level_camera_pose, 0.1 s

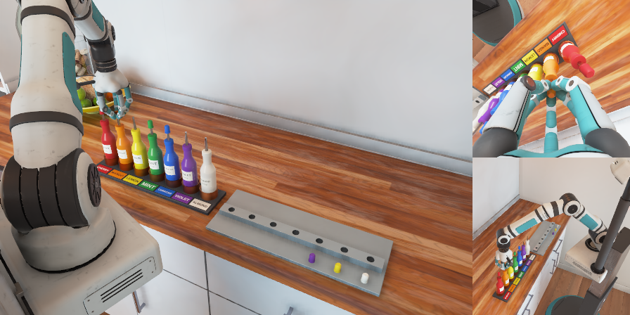R -384 558 1062, 0 100 0, 46 0 89, 9, tips 0 -12 145, 11 -4 145, 8 11 145, -7 10 144, -11 -4 144. Base. Camera 774, -1 57 82, 100 1 0
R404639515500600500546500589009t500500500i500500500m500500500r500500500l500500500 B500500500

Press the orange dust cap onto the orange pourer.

R404637516500600500546500589000t500515491i479507485m486481485r512482486l520507486
